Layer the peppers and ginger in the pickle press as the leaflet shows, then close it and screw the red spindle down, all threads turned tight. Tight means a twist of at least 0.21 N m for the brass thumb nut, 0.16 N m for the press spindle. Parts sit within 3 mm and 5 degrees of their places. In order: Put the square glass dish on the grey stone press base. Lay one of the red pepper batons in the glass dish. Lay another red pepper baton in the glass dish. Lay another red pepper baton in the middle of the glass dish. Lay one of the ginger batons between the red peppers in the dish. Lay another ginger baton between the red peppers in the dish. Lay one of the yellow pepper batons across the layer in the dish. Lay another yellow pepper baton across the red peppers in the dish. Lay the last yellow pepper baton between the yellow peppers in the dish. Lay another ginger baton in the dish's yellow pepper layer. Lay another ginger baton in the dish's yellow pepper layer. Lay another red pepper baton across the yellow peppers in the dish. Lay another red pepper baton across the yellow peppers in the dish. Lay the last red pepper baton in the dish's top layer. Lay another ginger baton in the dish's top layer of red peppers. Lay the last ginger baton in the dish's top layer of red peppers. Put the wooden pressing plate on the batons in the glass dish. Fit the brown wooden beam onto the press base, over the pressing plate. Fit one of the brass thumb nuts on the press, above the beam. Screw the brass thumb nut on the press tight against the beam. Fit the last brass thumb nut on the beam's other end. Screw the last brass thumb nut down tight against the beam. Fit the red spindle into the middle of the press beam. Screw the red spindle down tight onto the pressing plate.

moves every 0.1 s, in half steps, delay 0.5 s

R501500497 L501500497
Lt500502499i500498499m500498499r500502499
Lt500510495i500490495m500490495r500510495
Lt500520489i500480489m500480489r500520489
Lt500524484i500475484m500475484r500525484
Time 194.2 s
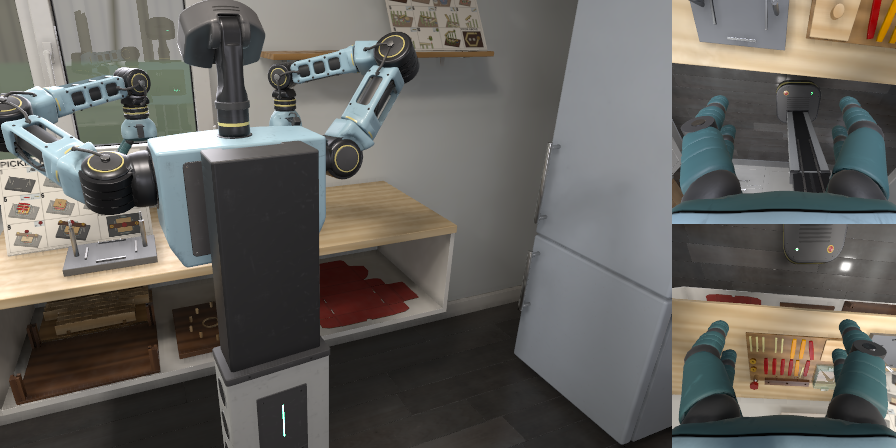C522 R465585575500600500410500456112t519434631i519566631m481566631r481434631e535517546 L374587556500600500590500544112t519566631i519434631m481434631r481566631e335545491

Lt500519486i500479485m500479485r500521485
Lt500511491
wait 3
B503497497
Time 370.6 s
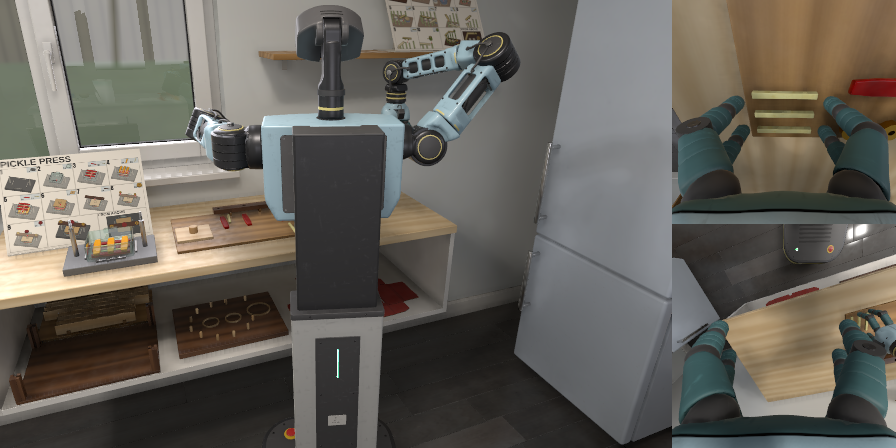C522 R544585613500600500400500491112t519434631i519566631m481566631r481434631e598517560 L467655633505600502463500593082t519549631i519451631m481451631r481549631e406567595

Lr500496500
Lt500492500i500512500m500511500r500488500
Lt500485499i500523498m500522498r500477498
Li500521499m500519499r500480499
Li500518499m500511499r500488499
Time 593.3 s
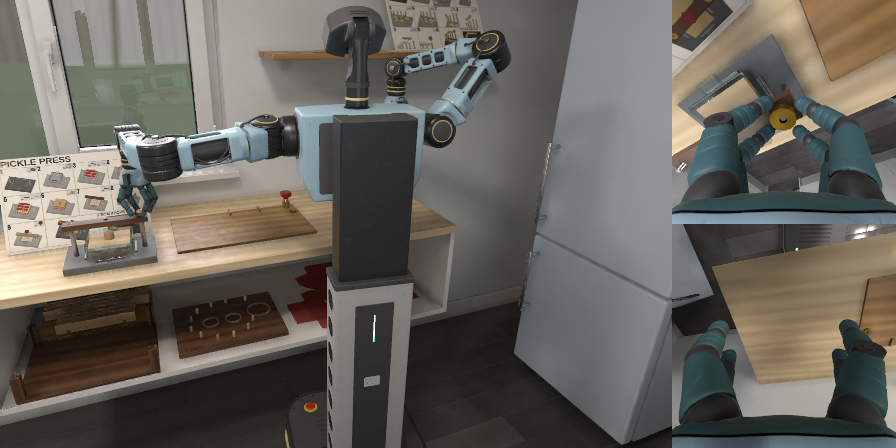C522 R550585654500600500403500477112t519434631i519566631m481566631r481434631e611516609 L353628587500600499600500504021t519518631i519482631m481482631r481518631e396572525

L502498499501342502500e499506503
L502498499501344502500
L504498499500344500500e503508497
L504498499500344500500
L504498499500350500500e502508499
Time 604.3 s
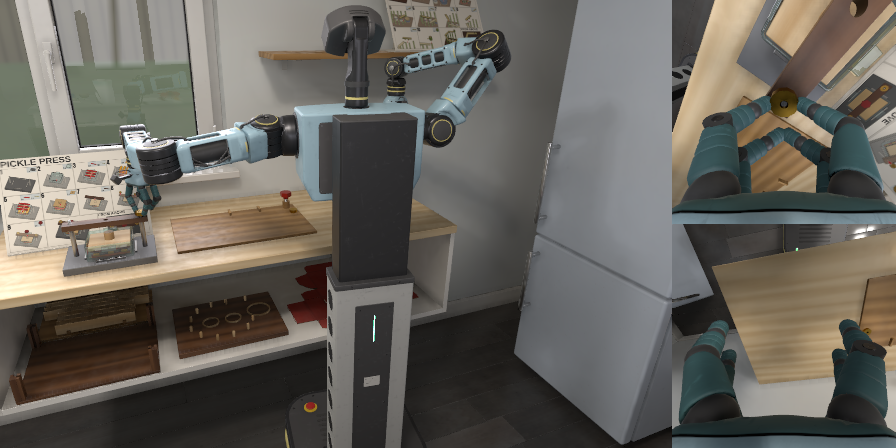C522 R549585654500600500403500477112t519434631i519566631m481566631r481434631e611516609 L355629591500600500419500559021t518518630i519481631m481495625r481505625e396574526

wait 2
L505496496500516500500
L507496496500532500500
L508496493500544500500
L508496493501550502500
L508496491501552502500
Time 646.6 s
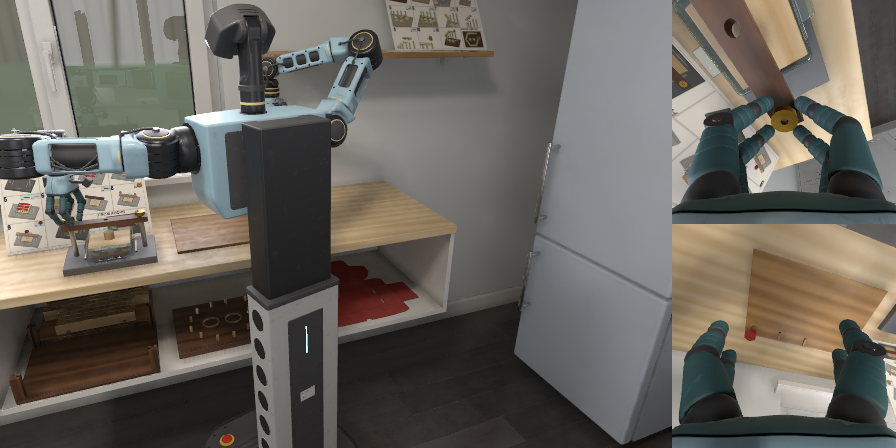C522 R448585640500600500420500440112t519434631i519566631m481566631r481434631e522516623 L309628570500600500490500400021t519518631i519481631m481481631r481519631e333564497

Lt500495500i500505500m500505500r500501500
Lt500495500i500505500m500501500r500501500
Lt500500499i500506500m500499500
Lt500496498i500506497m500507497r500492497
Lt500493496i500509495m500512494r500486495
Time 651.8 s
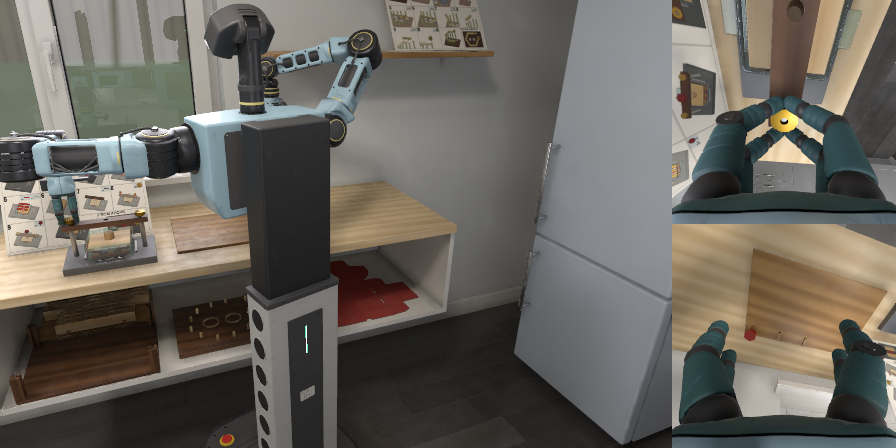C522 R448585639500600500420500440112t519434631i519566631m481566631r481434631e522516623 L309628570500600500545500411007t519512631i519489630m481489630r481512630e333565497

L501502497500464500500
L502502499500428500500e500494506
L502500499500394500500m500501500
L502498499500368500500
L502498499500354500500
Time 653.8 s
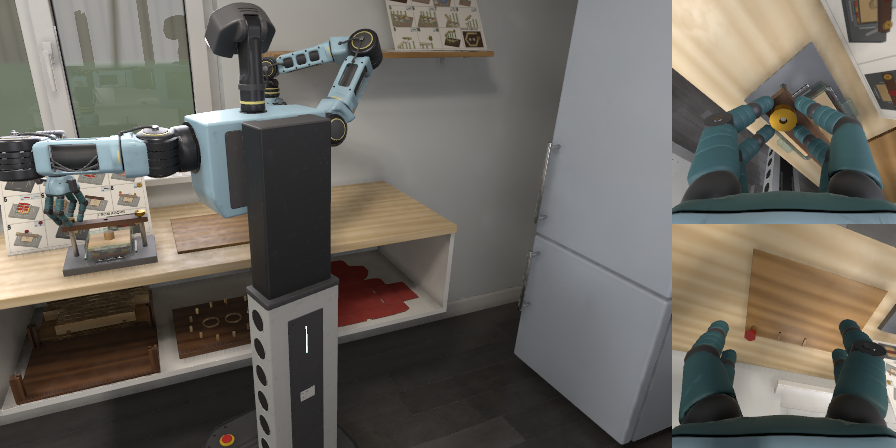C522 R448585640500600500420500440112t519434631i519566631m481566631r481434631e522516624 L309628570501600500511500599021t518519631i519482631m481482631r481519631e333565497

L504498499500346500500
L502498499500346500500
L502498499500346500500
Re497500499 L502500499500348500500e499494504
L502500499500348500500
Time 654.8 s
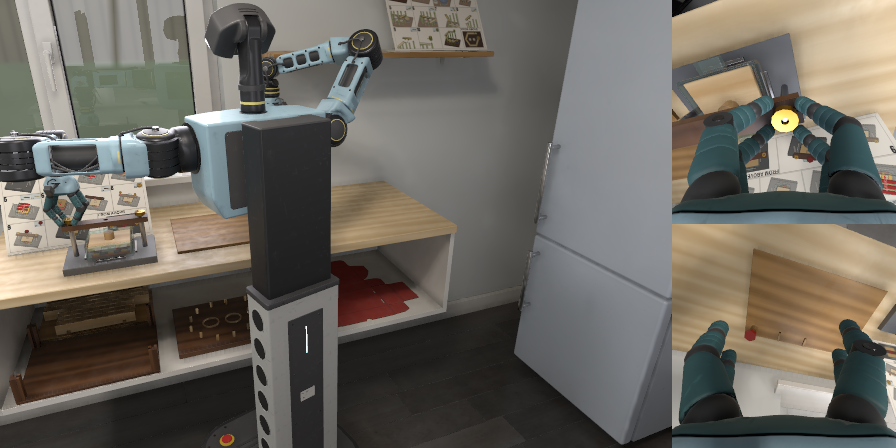C522 R448585640500600500420500440112t519434631i519566631m481566631r481434631e522516623 L309629570500600500405500469021t518519631i519482631m481482631r481519631e333564497

L502498499500434500500
hold
hold
hold
hold
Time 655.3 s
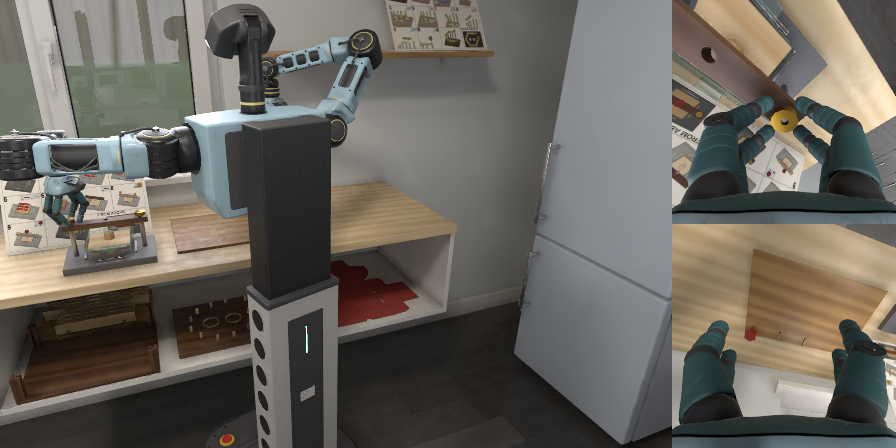C522 R448585640500600500420500440112t519434631i519566631m481566631r481434631e522516623 L309628570500600500473500404021t518519631i519482631m481482631r481519631e333565497

Lt500495500i500505500m500504500r500495500
hold
Li500505500m500504500
Lt500495500i500505500m500504500r500495500
Lt500495500i500505500m500504500r500495500
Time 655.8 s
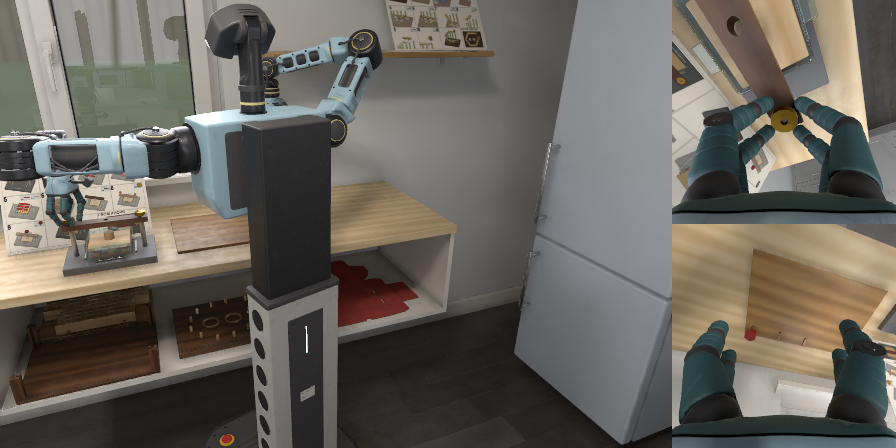C522 R448585640500600500420500440112t519434631i519566631m481566631r481434631e522516623 L309628570500600500493500400021t518519631i519482631m481482631r481519631e333565497

Li500505500m500504500r500495500
Lt500495500i500505500m500504500r500501500
Lt500495500i500505500m500504500
Lt500501500i500506499m500499500
Lt500498499i500504498m500504499r500492498
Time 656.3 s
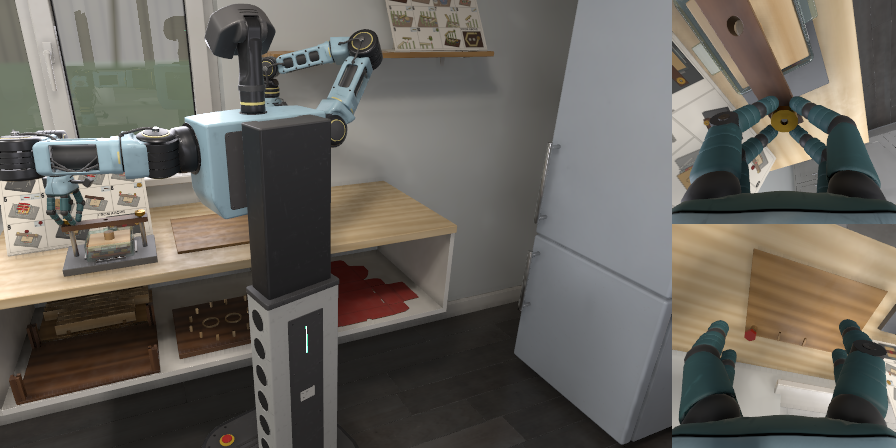C522 R448585640500600500420500440112t519434631i519566631m481566631r481434631e522516623 L309628570500600500493500400009t518512631i519487631m481486631r481514631e333565497

Lt500494496i500509495m500510495r500485494
Lt500489495i500513493m500516493r500480492
L504498499500508500500t500493497i500508496m500510495r500487495
L504498499500546500500r500492497
L504498499500590500500i500508496m500508497r500495498e502494499
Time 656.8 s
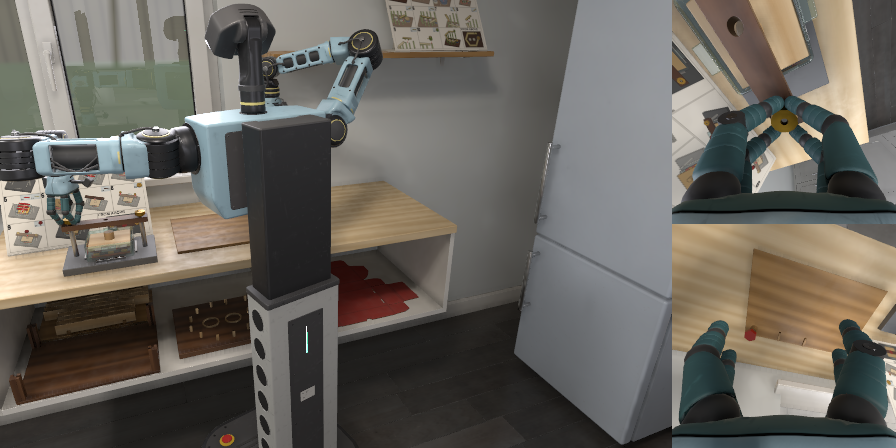C522 R448585640500600500420500440112t519434631i519566631m481566631r481434631e522516623 L309628570500600500493500400000t519509631i519493631m481489631r481514631e333565497

L504498499500626500500t500494497i500510495m500509496r500491496
L504498499500646500500t499493497i500512494m500510495r500489495
L504498499500654500500t499492496i500514493m500512494r500487494
L504498499500656500500
L504496499500656500500i500514493
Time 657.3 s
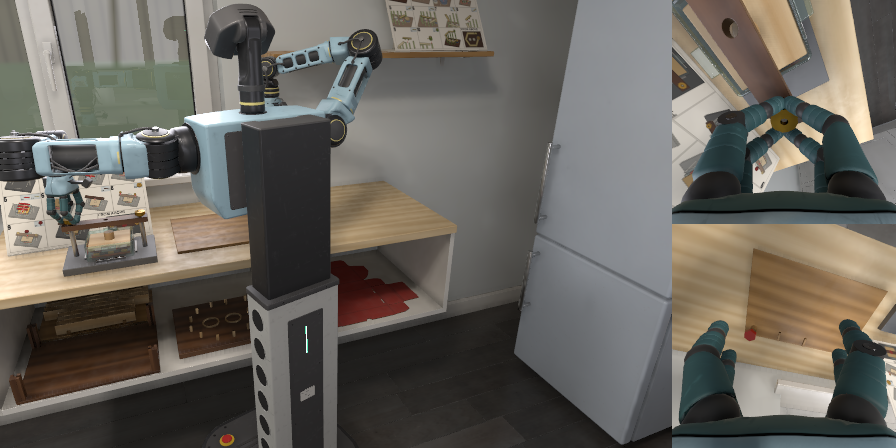C522 R448585640500600500420500440112t519434631i519566631m481566631r481434631e522516623 L309629570500600500476500403000t519506630i519494630m481493630r481507630e333565497

L504496499500656500500r500488494
L504496499500656500500e501498502
L504496499502658499500
L504496499502658499500
L502496499502658499500
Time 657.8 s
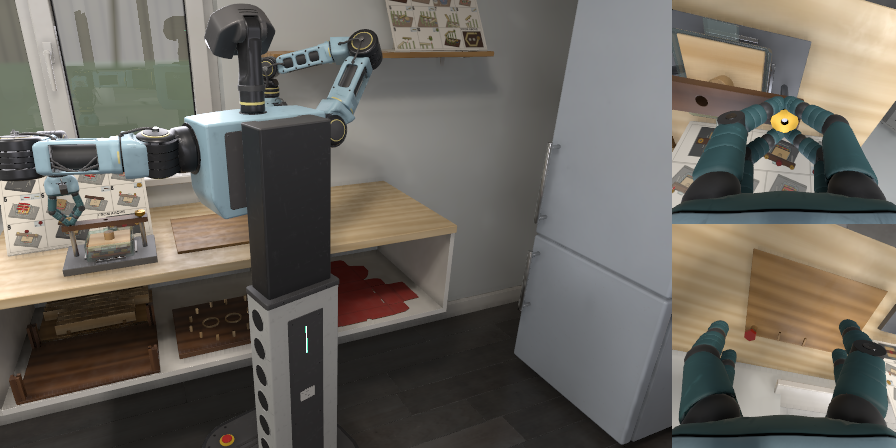C522 R448585640500600500420500440112t519434631i519566631m481566631r481434631e522516623 L309629570500600500410500456000t519506630i519494630m481495629r481506630e333565497

L502496499501656502500
L502496499501656502500e501494504
L504496499501658502500
L504496499500658500500
L504496501500658500500
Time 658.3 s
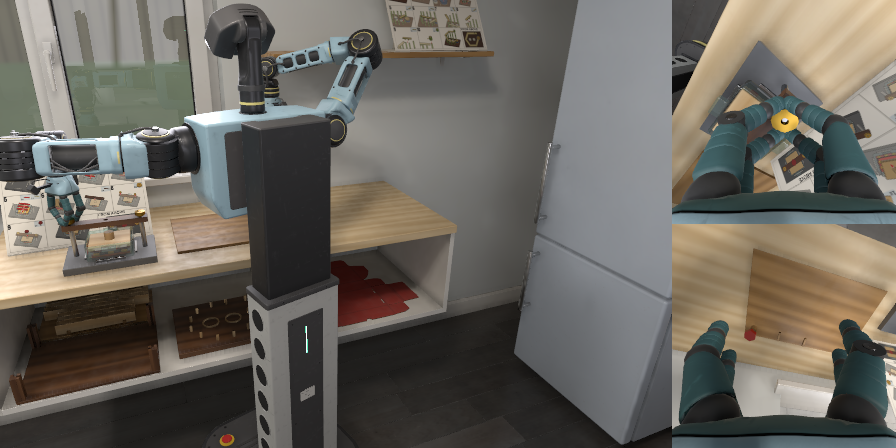C522 R448585639500600500420500440112t519434631i519566631m481566631r481434631e522516623 L309629570501600500416501554000t519506630i519494630m481495629r481506630e333565497

L504496501500656500500
L504496501500656500500
L504496501500658500500
L504496501500658500500e501498502
L504496501500658500500
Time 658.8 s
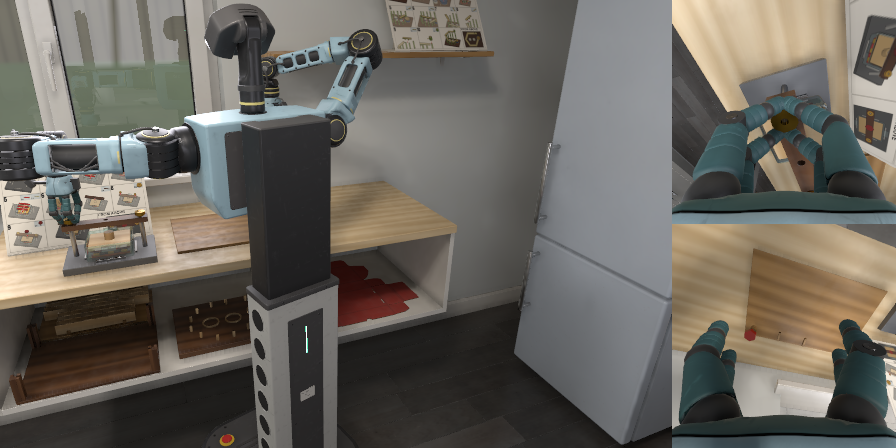C522 R448585640500600500420500440112t519434631i519566631m481566631r481434631e522516623 L309629569500600500512500599000t519505629i519495630m481495629r481506630e333565497

L504494499500656500500
L504494499500656500500
L504494499500656500500
L506496498500658500500e501496502
L506496498500658500500
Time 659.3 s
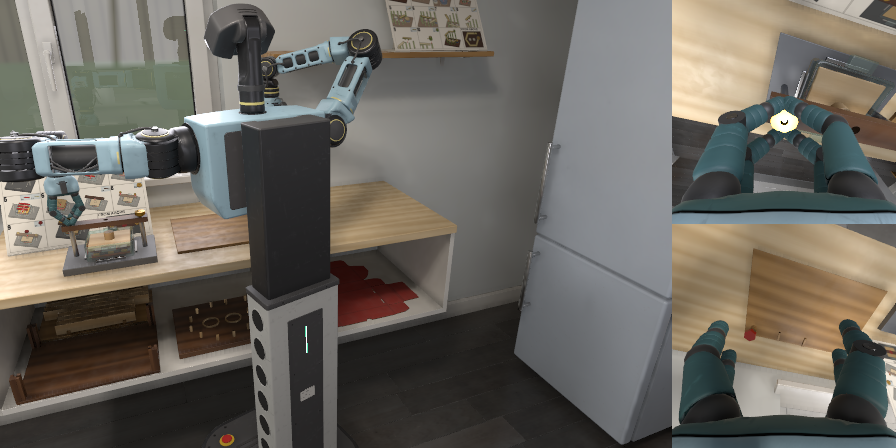C522 R448585639500600500420500440112t519434631i519566631m481566631r481434631e522516623 L308629570500600499591500542000t519505629i519495630m481495629r481506629e333565497

L506494498500650500500
L506494498500612500500
hold
L504494499500530500500
hold
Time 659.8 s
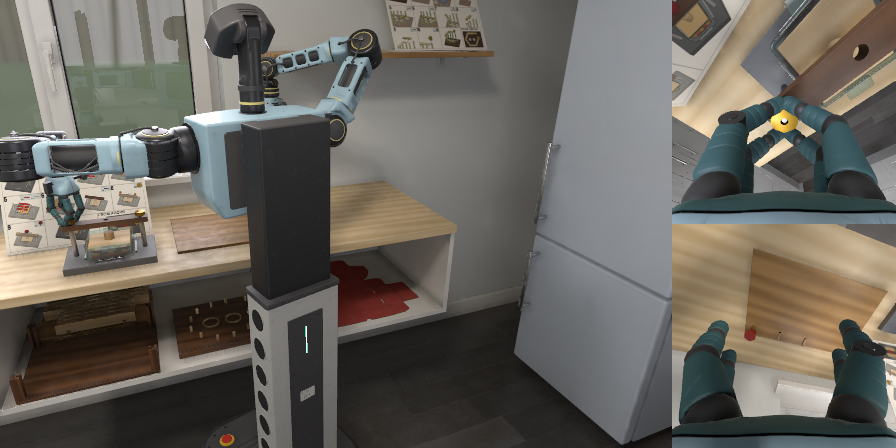C522 R448585640500600500420500440112t519434631i519566631m481566631r481434631e522516623 L308629570499600500583500444000t519505629i519495630m481495629r481506629e333565497

hold
hold
hold
hold
Lt499498499i500507496m500505497r500494497
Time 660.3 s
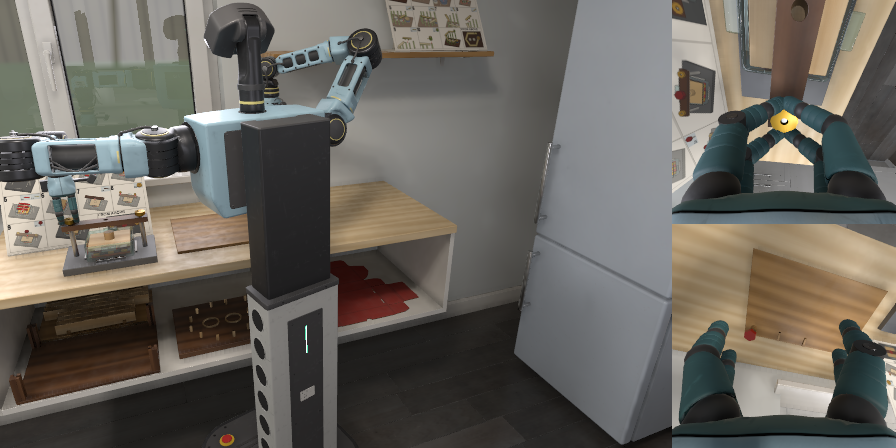C522 R448585640500600500420500440112t519434631i519566631m481566631r481434631e522515623 L308629570500600500547500412000t519505629i519495630m481495629r481506629e333565497

Lt499507501i500496500m500495501r500504500
Lt499513502i500488501m500488502r500512501
Lt499513502i500487502m500487502r500513502
Lt500511501i500487501m500487501r500513501
Lt500504500i500493500m500493500r500506501
Li500498500m500498500r500502500
L502500499500494500500t500499500m500501500r500499500
L504500499500456500500
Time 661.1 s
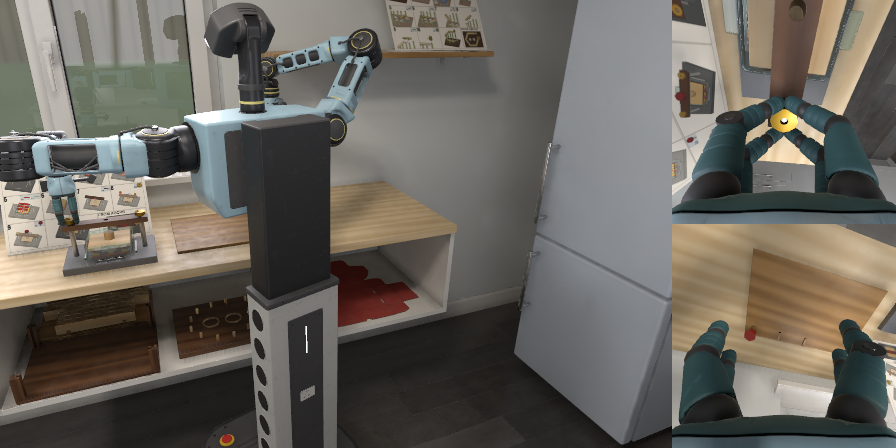C522 R448585639500600500420500440112t519434631i519566631m481566631r481434631e522515623 L309628570500600500547500412008t519513631i519489630m481489630r481511630e333565497

L504498499500412500500t500499500i500501500
L504498499500374500500
L502498499500356500500
Re498502501 L502498499500348500500e499496504
L502500499500346500500
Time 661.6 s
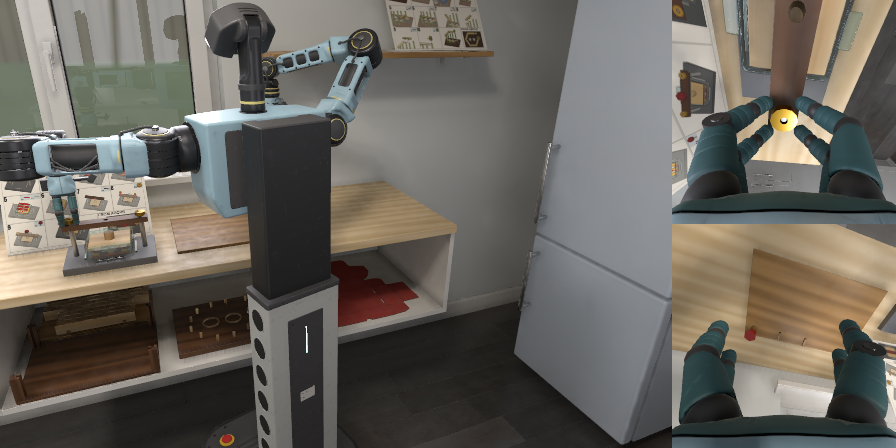C522 R448585640500600500420500440112t519434631i519566631m481566631r481434631e522515623 L309628570500600500548500412022t518519631i519481631m481481631r481519631e333565497

L502498499500344500500
L502498499500344500500
L502498499500344500500
L502498499500344500500
L501498497500344500500e501496502
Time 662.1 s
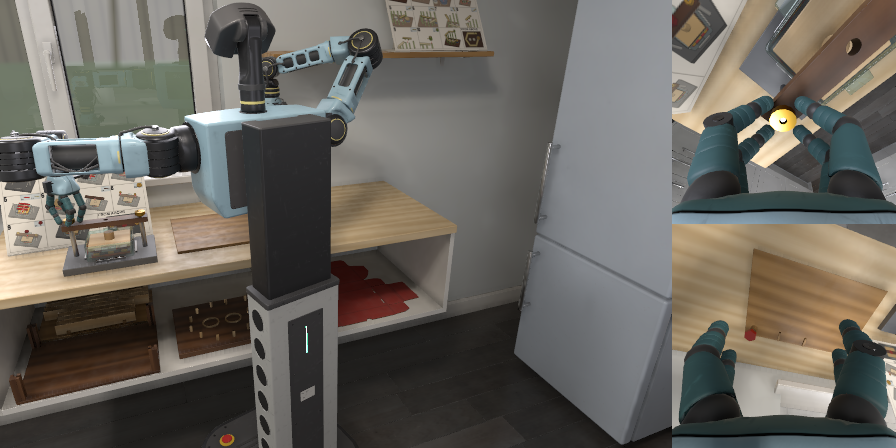C522 R448585640500600500420500440112t519434631i519566631m481566631r481434631e522516623 L309628570500600500597500474021t518519631i519481631m481481631r481519631e333565497

L501498497501344502500
L502498499501344502500
L504500499500344500500
L504498499500344500500
L504498499500352500500
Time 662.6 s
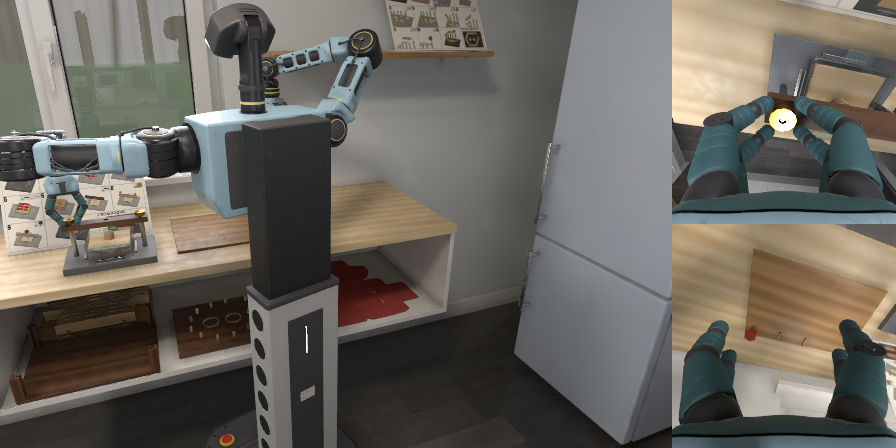C522 R448585640500600500420500440112t519434631i519566631m481566631r481434631e522516623 L309628570501600500573500569021t518519631i519481631m481481631r481519631e333565497

L502498499500390500500
L502498499500434500500
hold
Lt500495500i500505500m500505500r500495500
hold
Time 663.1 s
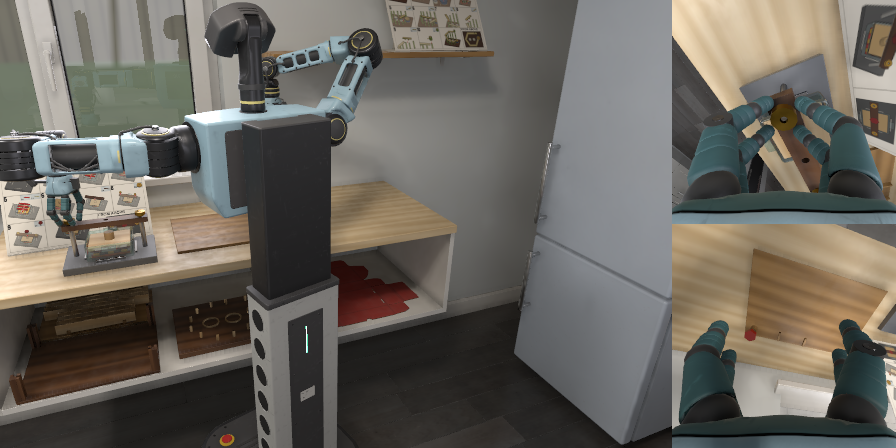C522 R448585640500600500420500440112t519434631i519566631m481566631r481434631e522515623 L309628570500600500490500599021t518519631i519481631m481481631r481519631e333565497

Lt500495500i500505500
Lt500495500i500505500m500505500r500495500
Lt500495500i500505500m500505500r500495500
Lt500495500i500505500r500495500
Lt500501500i500500499m500505500r500495500
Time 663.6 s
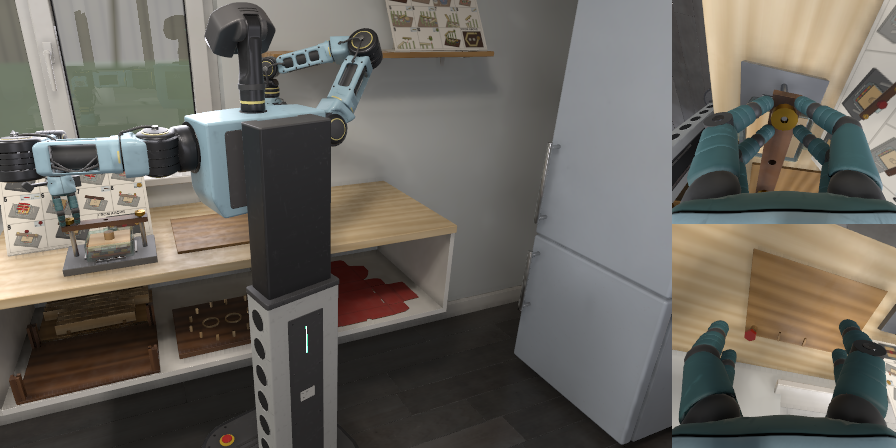C522 R448585640500600500420500440112t519434631i519566631m481566631r481434631e522515623 L309628570500600500445500583020t518518631i519482631m481482631r481518631e333565497

Lt500501500i500499500m500505500r500495500
Lm500505500r500495500
Lt500497499i500503499m500502499r500498499
Lt500493497i500510496m500506496r500493496
Lt500491496i500514494m500509494r500490494
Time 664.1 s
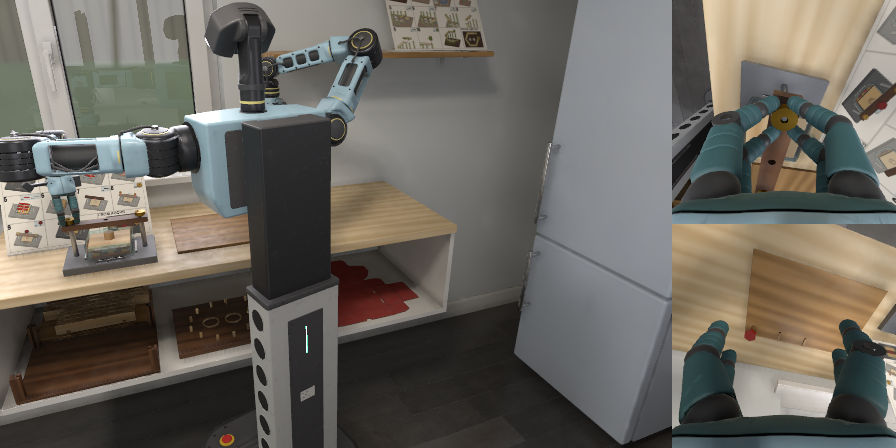C522 R448585640500600500420500440112t519434631i519566631m481566631r481434631e522515623 L309628570500600500445500583006t519511631i519488632m481489631r481511631e333565497

L502498499500508500500r500490495
Re498502501 L504498499500544500500i500509496m500510496e499492504
L504498499500588500500r500491496
L504498499500626500500
L502496499500646500500i500509496m500508496r500491495
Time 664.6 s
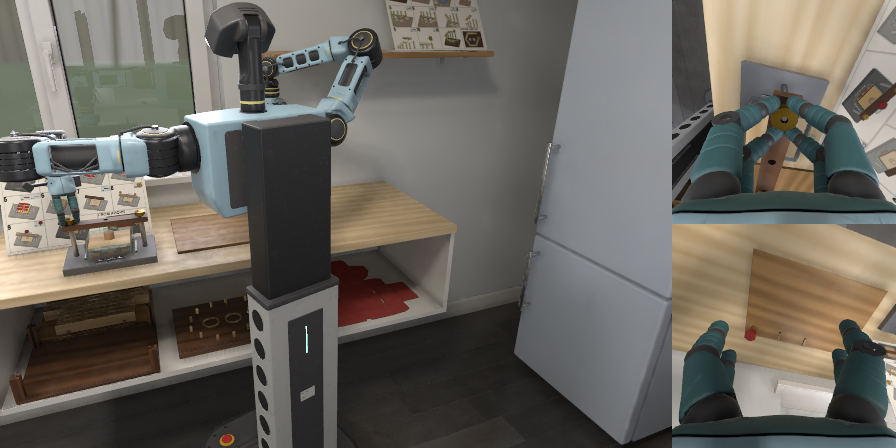C522 R448585640500600500420500440112t519434631i519566631m481566631r481434631e522515623 L309629570500600500445500583001t519509630i519491630m481493630r481507630e333565497

L502496499500652500500t499494498i500510496m500509496r500489495
L503496501500654500500t499493497i500512495m500511494r500488494
L504496501501656502500t499493497i500512494r500487494
L504496499500656500500t499493497i500513494m500512494
L504496499500656500500e501496502
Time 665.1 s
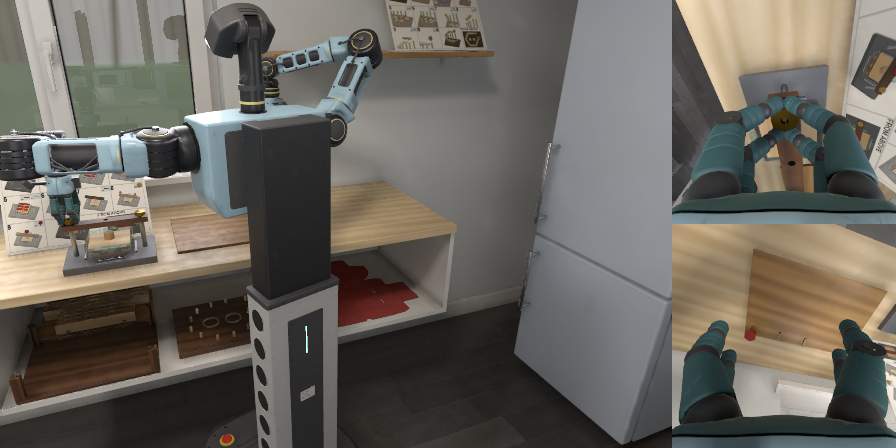C522 R448585639500600500420500440112t519434631i519566631m481566631r481434631e522516623 L309629569501600500494500600000t519507629i519493629m481496629r481506630e333564497

L504496499500656500500
L504496501500656500500
L504496501502656499500
L504496501500656500500
L504496501500656500500
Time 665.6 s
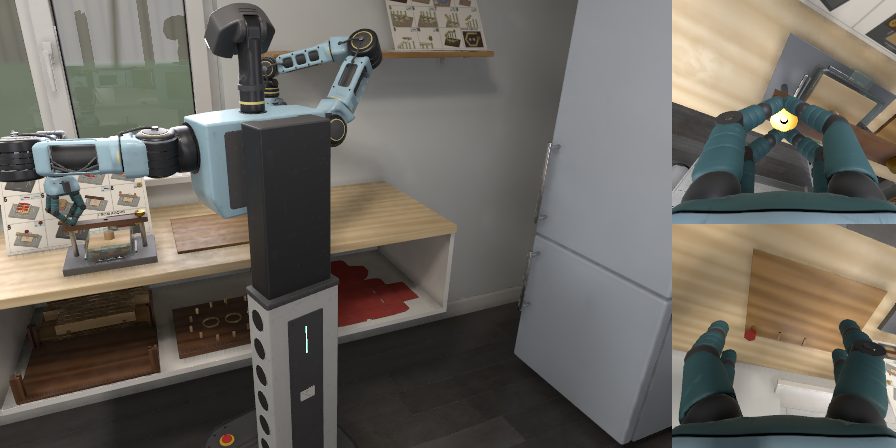C522 R448585639500600500420500440112t519434631i519566631m481566631r481434631e522516623 L309629569500600499581500558000t519505629i519493629m481496629r481505630e333565497

L504496501500656500500
Re498502501 L504496501500650500500e499494503
L504496501500612500500
hold
L506496498500530500500
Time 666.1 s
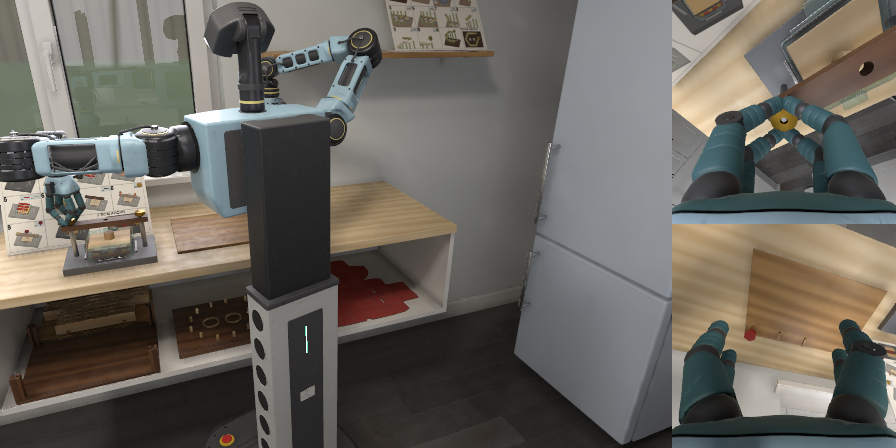C522 R448585639500600500420500440112t519434631i519566631m481566631r481434631e522515623 L308629569500600500596500471000t519505629i519493630m481496629r481504630e333565497

hold
hold
hold
hold
hold
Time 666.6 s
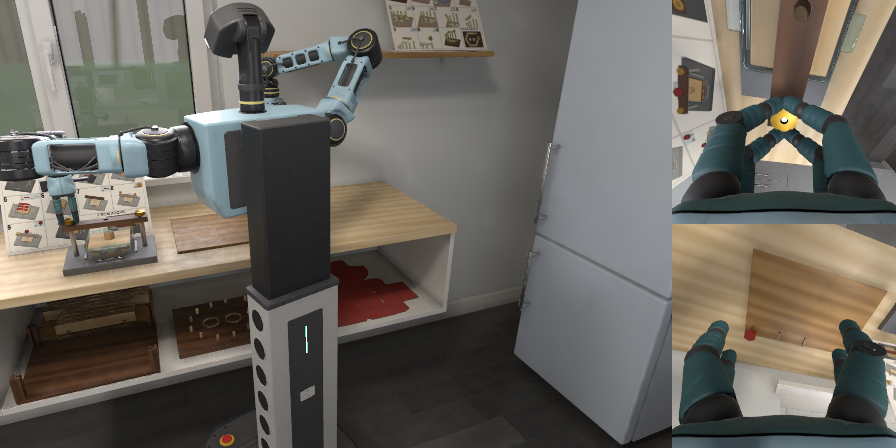C522 R448585639500600500420500440112t519434631i519566631m481566631r481434631e522515623 L308629570500600500547500412000t519505629i519493629m481496629r481505630e333564497

Lt499500499i500505497m500504497r500495497
Lt499511501i500492500m500490500r500510500
Lt499519502i500482502m500480502r500520502
Lt499520502i500481502m500478502r500521502
Li500483501m500480501r500519501
Lt500505500i500493500m500491500r500508500
L500500500i500498500m500498500r500502500
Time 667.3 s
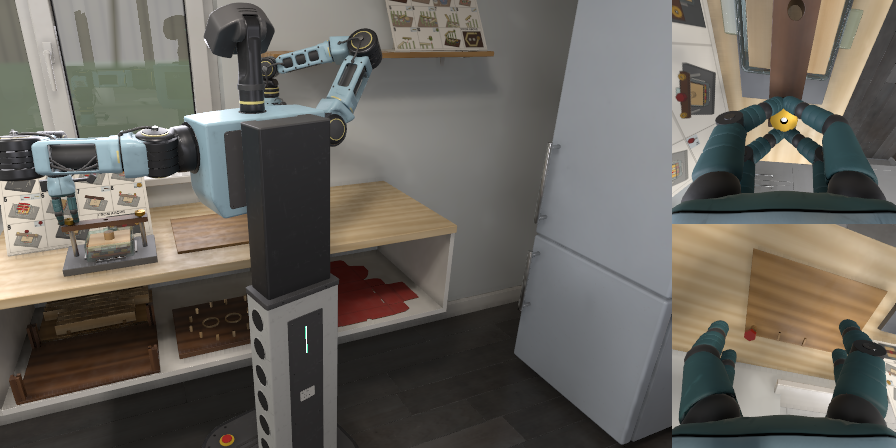C522 R448585640500600500420500440112t519434631i519566631m481566631r481434631e522515623 L308629570500600500545500411000t519506629i519493630m481495630r481505630e333564497

L499498498500492500500r500499500
L496496493500454500500t500499500i500501500m500502500
L492494484500410500500
L492494475500374500500
L497496472500354500500
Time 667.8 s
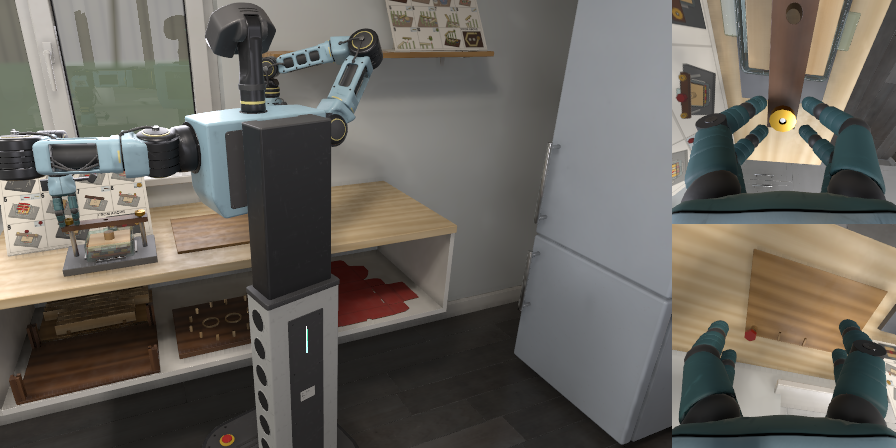C522 R448585640500600500420500440112t519434631i519566631m481566631r481434631e522515623 L309628570500600500546500411037t518526631i519473631m481472631r481527631e333564497

L507498477500348500500
L518498483500344500500
L523498494500344500500
L526498502500344500500
Re498502501 L525498506500344500500e499496503
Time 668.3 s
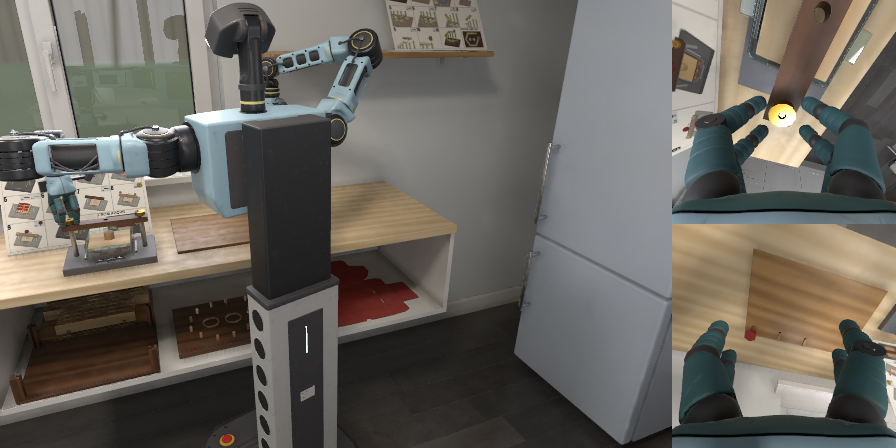C522 R448585640500600500420500440112t519434631i519566631m481566631r481434631e522515623 L308628567500600500579500439035t518525631i519474631m481474631r481526631e333565495

L523498511500344500500e498494507
L520498516500344500500e496492514
L517498519500344500500
L512498521500344500500
L506498523500344500500
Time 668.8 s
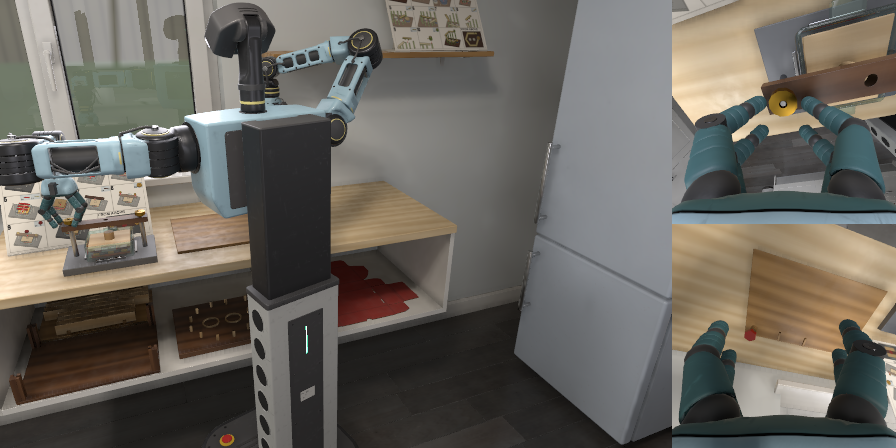C522 R448585640500600500420500440112t519434631i519566631m481566631r481434631e522515623 L310628565500600500594500535035t518525631i519474631m481474631r481526631e334566493

L500498523500344500500
L497498522500344500500
L493500522500344500500
L489498518501350502500e495494523
L492498513501388502500e496492518
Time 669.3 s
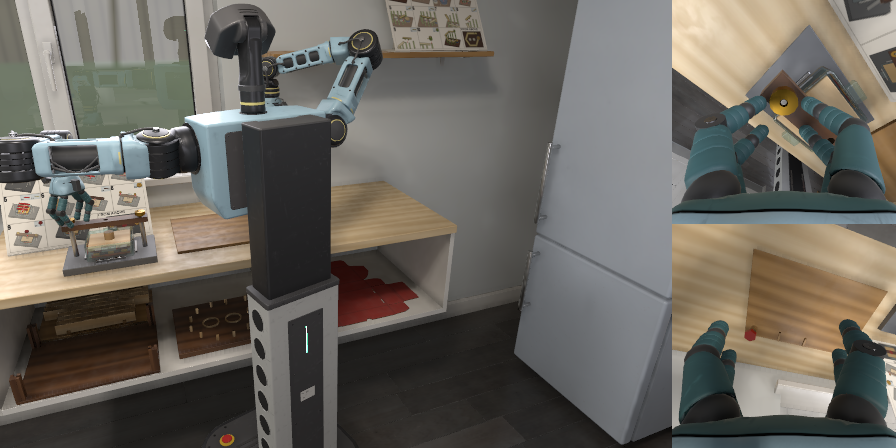C522 R448585640500600500420500440112t519434631i519566631m481566631r481434631e522516623 L313628569500600500520500598035t518525631i519474631m481474631r481526631e333565496

L496498506501432502500
L499498503
hold
hold
hold
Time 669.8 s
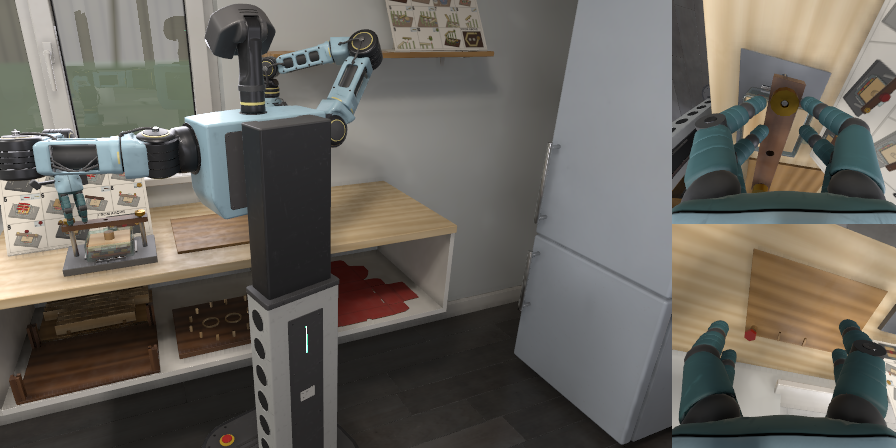C522 R448585640500600500420500440112t519434631i519566631m481566631r481434631e522516623 L312628573500600500428500570035t518525631i519474631m481474631r481526631e332564500

hold
hold
hold
hold
hold
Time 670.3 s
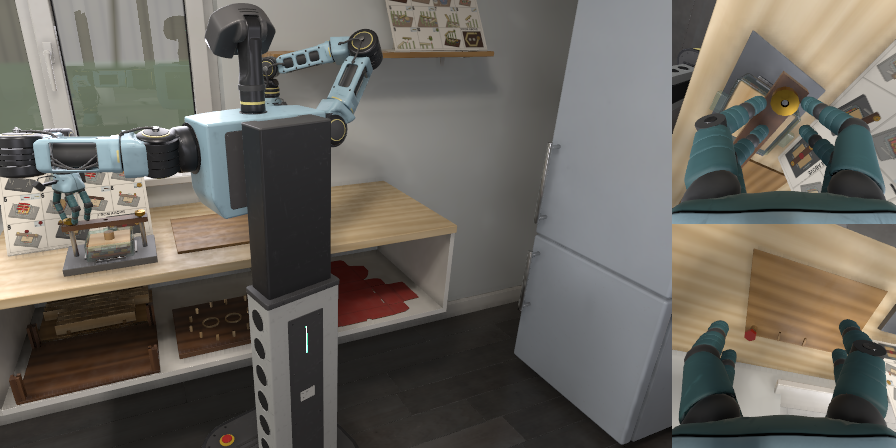C522 R448585640500600500420500440112t519434631i519566631m481566631r481434631e522516623 L311628574500600500415500553035t518525631i519474631m481474631r481526631e332564500

L502500499
L502502499499500498500t500494500i500506500m500506500r500494500
Lt500496500i500504499m500504499r500495499
Lt500487496i500520493m500520493r500479493
Lt500498500i500505500m500505500r500495500
Lt500501500i500498501r500497501
Lm500498503r500501503
Lt500498500i500503500m500500501r500500501
Lt500485495i500522492m500519492r500480491
Lt500474488i500538479m500534479r500466478
Lt500469484i500543471m500538472r500462471
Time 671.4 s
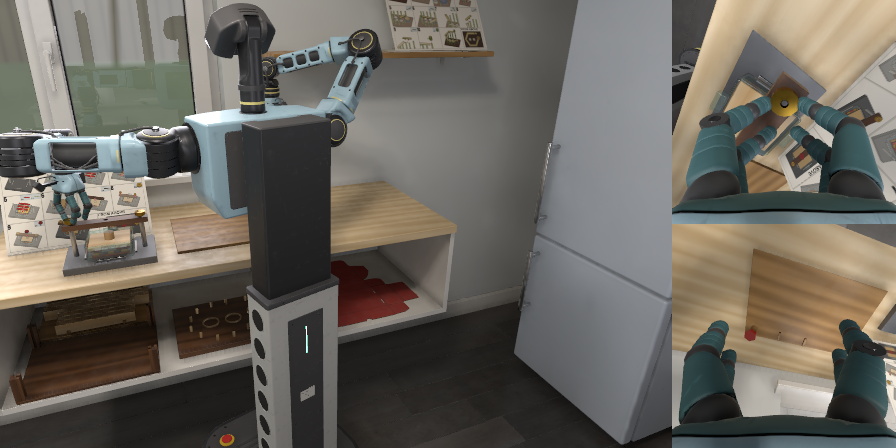C522 R448585640500600500420500440112t519434631i519566631m481566631r481434631e522516623 L311628574501600500415501553025t518521631i519480630m481486629r481513629e332564500

L504498499500502500500t500471484m500530477r500471477
L505498496501516502500t501470484i500543470m500530477r500470477
L507498496501530502500
L509498495501542502500
L508498493500550500500
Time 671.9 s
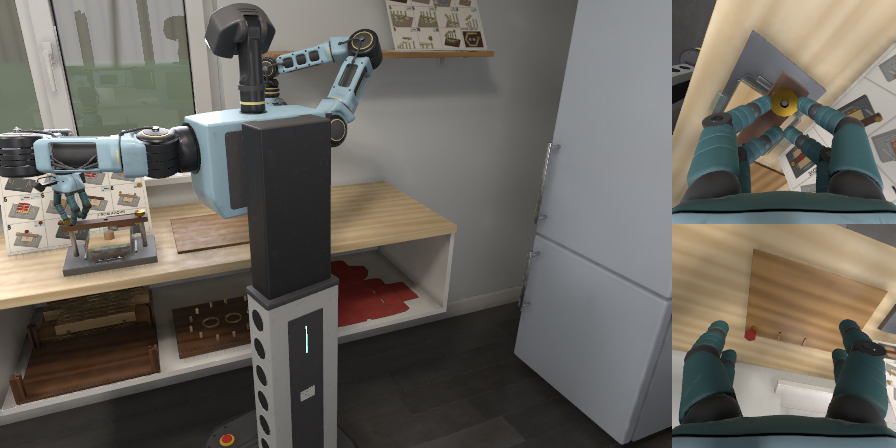C522 R448585640500600500420500440112t519434631i519566631m481566631r481434631e522516623 L311628574501600500416501554021t518519630i519481631m481494627r481504626e332564500

L508498491500552500500
L508498491500550500500
L506498494500538500500
hold
hold
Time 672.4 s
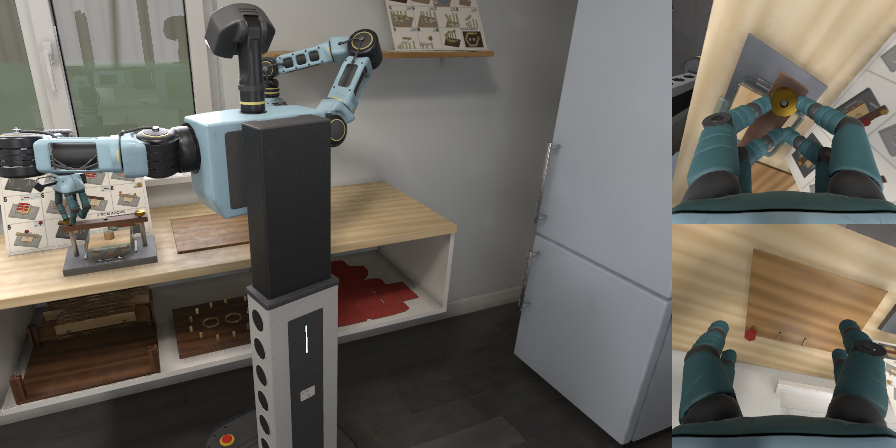C522 R448585640500600500420500440112t519434631i519566631m481566631r481434631e522516623 L312628573500600500422500563021t519518630i519482630m481494626r481504626e332564500

hold
hold
hold
L502498495501516502500
L504498494501530502500
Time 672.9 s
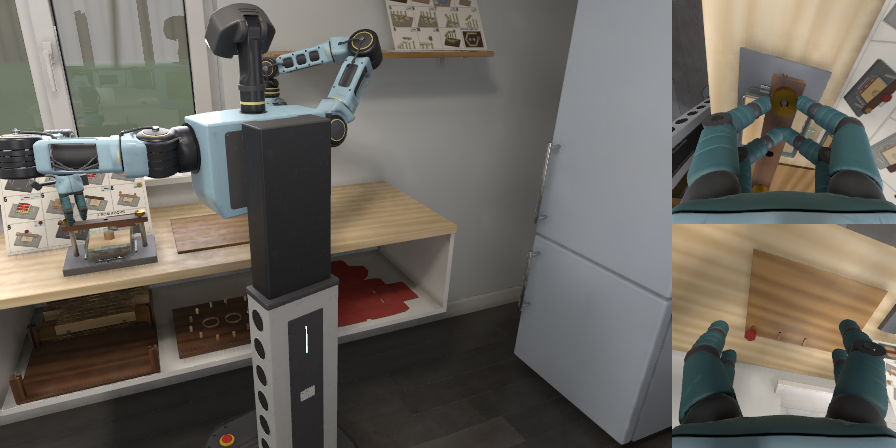C522 R448585640500600500420500440112t519434631i519566631m481566631r481434631e522516623 L313628572501600500444501583021t519518630i519482630m481494626r481504626e332564499

L506498492501544502500
L505498490500550500500
L505498490500552500500
L505498490500550500500
L504498492500538500500t499471485i501543470
Li501543470
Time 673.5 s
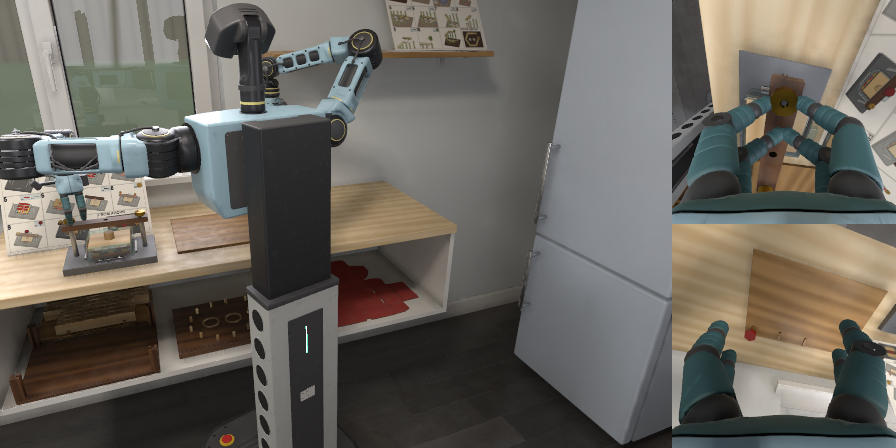C522 R448585640500600500420500440112t519434631i519566631m481566631r481434631e522516623 L313628572500600500449500586021t519518630i519481630m481494626r481504626e332564498

Li501543470
Li501543470
Li501543470
Li502543470
L502498499500504500500i502543470
